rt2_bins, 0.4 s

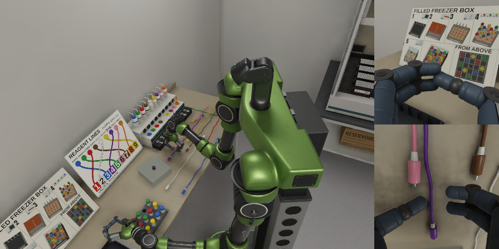R 392 -494 815, -18 14 -97, -88 41 22, 23, tips 0 -21 130, 12 19 131, -12 19 131. L 689 92 953, 100 -9 -2, -9 -99 -7, 0, tips 0 5 128, 12 -4 131, -12 -4 131. Base. Camera 233 731 2121, 4 -75 -67, -100 1 -7

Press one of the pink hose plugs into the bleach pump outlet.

0 121 132 123 128 128 128 210 128 128 128 128 128 128 128 128 128 128 128 128 128 128 128 255 128 128 128 128 128 128 128 128 128 128 128 128
